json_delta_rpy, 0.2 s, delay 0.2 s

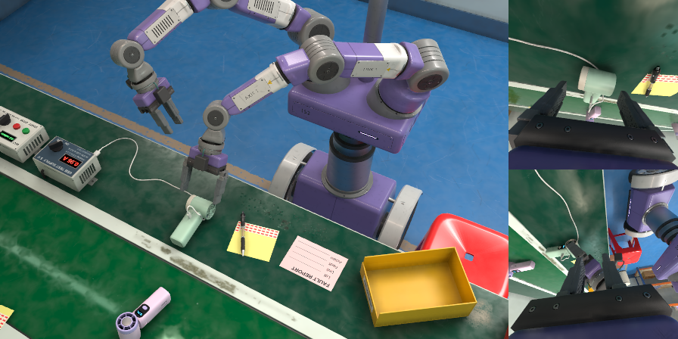R 506 -348 953, 2 47 -88, -100 3 0, 34. L 584 -221 820, 56 3 -82, -5 100 1, 94. Camera 1239 383 1983, -53 -34 -77, -51 86 -4

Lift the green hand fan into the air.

{"left": {"position": {"x": 12.3, "y": 2.7, "z": -18.7}, "rotation": {"roll": 1.3, "pitch": -0.1, "yaw": -0.5}}}
